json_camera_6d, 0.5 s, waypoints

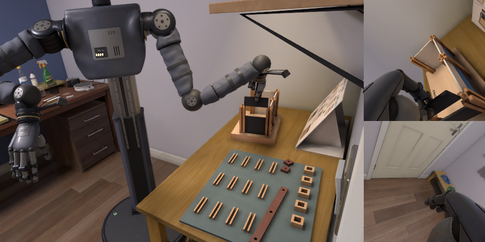R -429 140 770, 9 90 42, 12 41 -90, 96, tips 15 -12 123, 21 106 124, 4 106 125, -13 107 122, -28 104 102. L 354 -110 1196, -7 84 54, -34 48 -80, 2, tips 15 -37 125, 24 -53 126, 7 -55 125, -10 -42 59, -22 -41 53. Base. Camera 664, -9 -90 -42
{"right": {"position": [-0.429, 0.140, 0.770], "rotation": [0.989, -0.129, 0.074, 0.121, 0.409, -0.905], "gripper": 0.096, "thumb": [0.015, -0.012, 0.123], "index": [0.021, 0.106, 0.124], "middle": [0.004, 0.106, 0.125], "ring": [-0.013, 0.107, 0.122], "little": [-0.028, 0.104, 0.102]}, "left": {"position": [0.354, -0.110, 1.196], "rotation": [0.936, 0.240, -0.256, -0.344, 0.484, -0.805], "gripper": 0.002, "thumb": [0.015, -0.037, 0.125], "index": [0.024, -0.053, 0.126], "middle": [0.007, -0.055, 0.125], "ring": [-0.010, -0.042, 0.059], "little": [-0.022, -0.041, 0.053]}, "base": [0.000, 0.000, 0.000]}

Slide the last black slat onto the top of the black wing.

{"right": {"position": [-0.430, 0.140, 0.770], "rotation": [0.989, -0.129, 0.074, 0.121, 0.409, -0.904], "gripper": 0.096, "thumb": [0.015, -0.012, 0.123], "index": [0.021, 0.106, 0.124], "middle": [0.004, 0.106, 0.125], "ring": [-0.013, 0.107, 0.122], "little": [-0.028, 0.104, 0.102]}, "left": {"position": [0.354, -0.101, 1.200], "rotation": [0.937, 0.239, -0.256, -0.343, 0.484, -0.805], "gripper": 0.000, "thumb": [0.017, -0.044, 0.123], "index": [0.023, -0.049, 0.125], "middle": [0.006, -0.053, 0.124], "ring": [-0.010, -0.041, 0.059], "little": [-0.021, -0.041, 0.053]}, "base": [0.000, 0.000, -0.001]}
